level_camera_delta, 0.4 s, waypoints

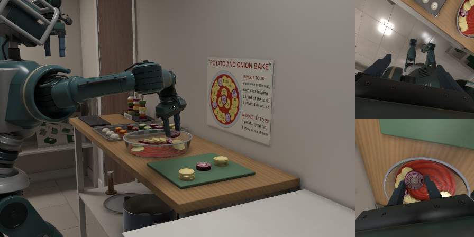R -19 326 1426, 11 97 21, -64 23 -73, 47. L -503 31 1565, 0 100 0, 71 0 -70, 110. Base. Camera 420, 0 19 98, 100 0 0

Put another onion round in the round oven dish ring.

R502543504500500500498 L500500500 B500500500
